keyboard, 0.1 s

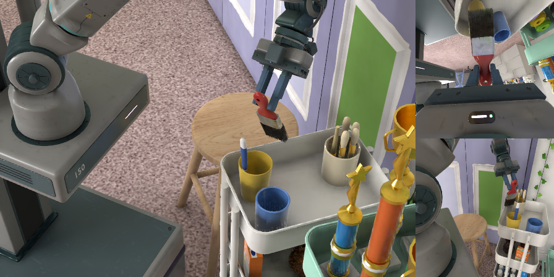R 109 924 1041, -37 69 -62, 79 -12 -60, 25. Camera 1723, -1 70 71, 100 1 0

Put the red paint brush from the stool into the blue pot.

> d1 r5 s11 k1 q1 j1 x10
